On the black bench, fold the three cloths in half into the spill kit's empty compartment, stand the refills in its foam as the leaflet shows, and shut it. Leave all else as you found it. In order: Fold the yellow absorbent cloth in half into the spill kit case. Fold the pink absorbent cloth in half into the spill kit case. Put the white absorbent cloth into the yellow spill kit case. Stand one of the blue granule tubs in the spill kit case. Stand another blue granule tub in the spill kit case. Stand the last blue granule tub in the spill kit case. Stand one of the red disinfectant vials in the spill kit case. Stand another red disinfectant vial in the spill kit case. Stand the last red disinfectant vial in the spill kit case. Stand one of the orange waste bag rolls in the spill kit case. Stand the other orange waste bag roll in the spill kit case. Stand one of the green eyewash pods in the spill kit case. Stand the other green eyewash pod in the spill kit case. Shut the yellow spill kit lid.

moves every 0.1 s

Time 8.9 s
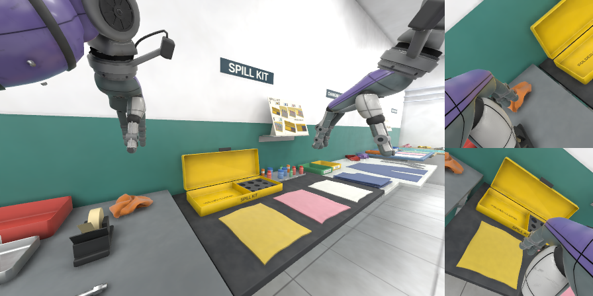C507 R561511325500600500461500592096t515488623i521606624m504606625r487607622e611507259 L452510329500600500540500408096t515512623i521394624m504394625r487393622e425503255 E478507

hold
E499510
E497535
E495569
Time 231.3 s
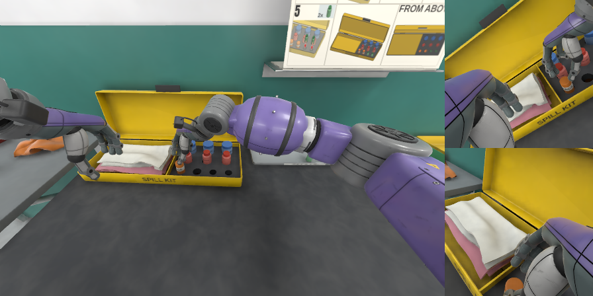C538 R463581338462591482455499589032t515523624i523570625m506570625r490540566e562544296 L435557307500600500500500400060t515491624i521416625m504416625r487415621e376530239 E500538

R518498502501506499500t500496500i500505500m500504500
R535496504501511497500
R543495505501514496500
R542495505501514496500
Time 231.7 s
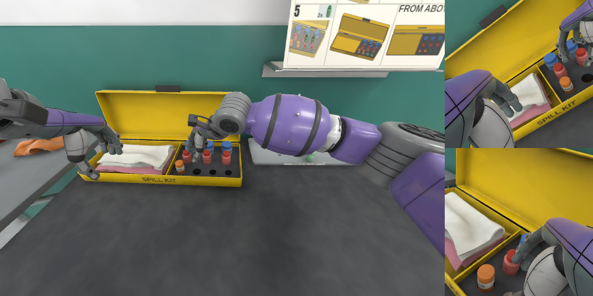C538 R477580340463593490470499595040t515520624i523574625m506574625r490540566e571542295 L435557307500600500500500400060t515491624i521416625m504416625r487415621e376530239 E500538

R540495505501514496500
R541495505500514496500
R547497507500513497500
R552499509500512498500
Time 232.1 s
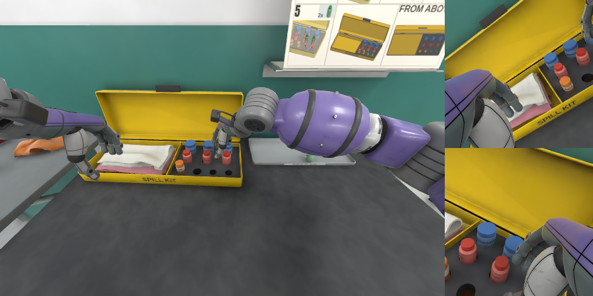C538 R497578344466594498489498599040t515520624i523575625m506574625r490540566e583540290 L435557307500600500500500400060t515491624i521416625m504416625r487415621e376530239 E500538

R553501509499511498500
R553501509499511498500
R552500509500511498500e527494481
R553500509500512498500
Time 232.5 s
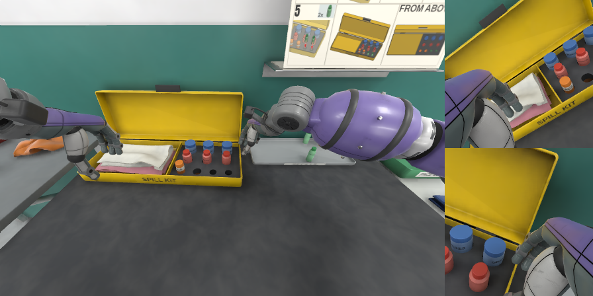C538 R519578348469595503506499600040t515520624i523575625m506574625r490540566e596539282 L435557307500600500500500400060t515491624i521416625m504416625r487415621e376530239 E500538

R553500510499512498500
R553500510499512499500
R552500510500511498500
R553500509500511498500
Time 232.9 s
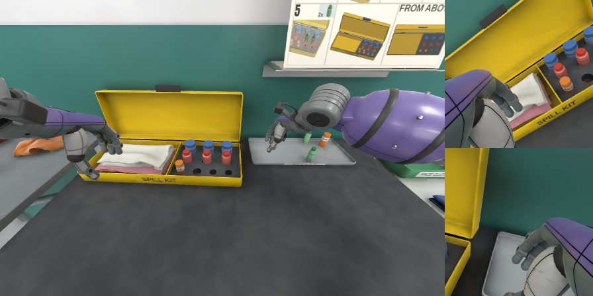C538 R542578352472596507523499597040t515520624i523575625m506574625r490540566e605538274 L435557307500600500500500400060t515491624i521416625m504416625r487415621e376530239 E500538

R554500510500512498500
R553500510500512498500
R552501509500512498500
R552501509499512498500e509495488
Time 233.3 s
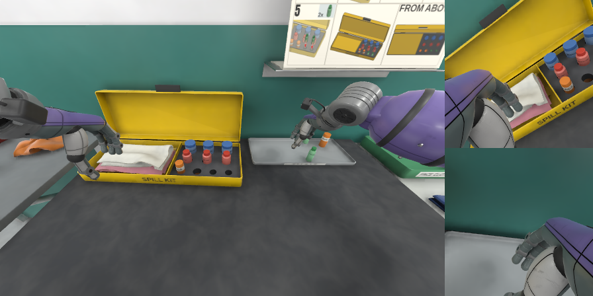C538 R563578356475596511538499592040t515520624i523575625m506574625r490540566e610538267 L435557307500600500500500400060t515491624i521416625m504416625r487415621e376530239 E500538

R553500510499511498500
R551499511500511499500
R542502514500510499500
R532504518500507499500
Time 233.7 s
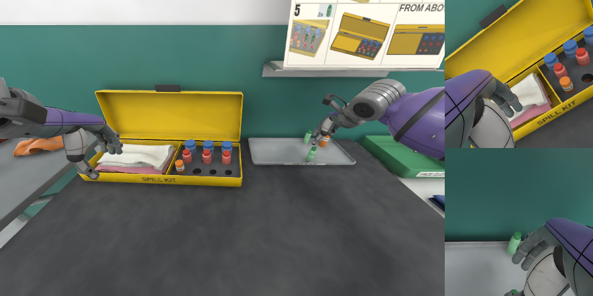C538 R585579363479597514553499585040t515520624i523575625m506574625r490540566e612537265 L435557307500600500500500400060t515491624i521416625m504416625r487415621e376530239 E500538

R527504520500506500500
R528504521501506500500
R527504520501506499500
R527504520500506499500
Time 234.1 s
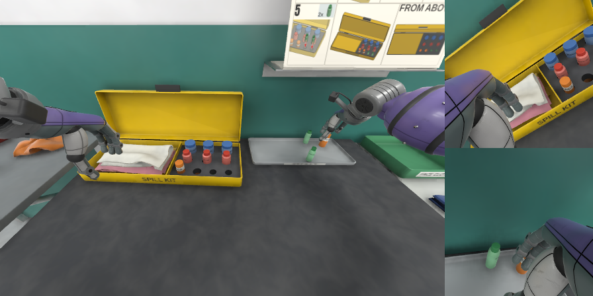C538 R598581372480597516560499580040t515520624i523575625m506574625r490540566e609538269 L435557307500600500500500400060t515491624i521416625m504416625r487415621e376530239 E500538

R526504521501506500500
R526504520501505500500
R521504517501503499500
R515504514
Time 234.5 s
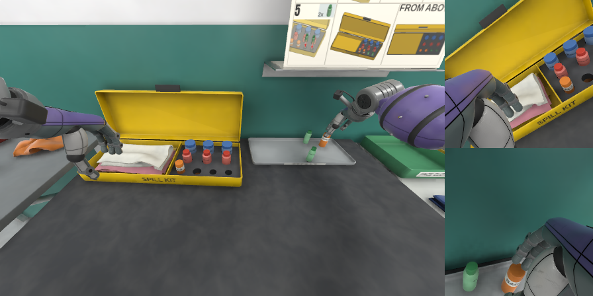C538 R608582380481597518565499576040t515520624i523575625m506574625r490540566e603538276 L435557307500600500500500400060t515491624i521416625m504416625r487415621e376530239 E500538

R511504513
R509504511
R506503507
R502501503500501500500
